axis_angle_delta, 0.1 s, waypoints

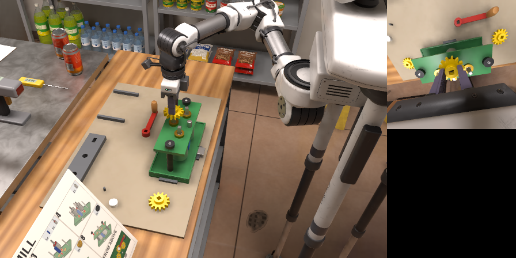R 607 -24 199, 0 1 -100, 4 -100 -1, 29. Base. Camera 372 836 938, 14 -72 -68, -98 -22 3

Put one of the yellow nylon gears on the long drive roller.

position: -0.1 0.0 -0.8; rotation: 0.01 0.04 1.00 0.5; gripper: 0.0
base: 0.0 0.0 0.0
